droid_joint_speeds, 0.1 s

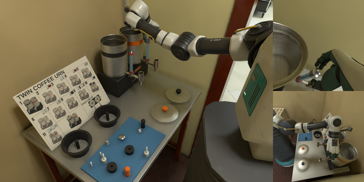R joints 50 40 48 -13 -104 85, 422 -676 307, 0 0 -100, -50 -86 0, 35, tips 15 22 125, 24 72 125, 6 72 125, -10 40 66, -22 39 60. Torso joints 450. Base. Camera 281 431 833, 14 -76 -64, -98 -19 1

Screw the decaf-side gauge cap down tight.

[-0.71, 0.34, 0.95, 0.74, 0.23, -0.72, 0.64, 0.000, 0.000, 0.000, 0.000, 0.000, 0.000, 0.000, 0.000, 0.000, 0.000, 0.000, 0.000, 0.000, 0.000, 0.000, 0.000, 0.000, 0.000, 0.00]
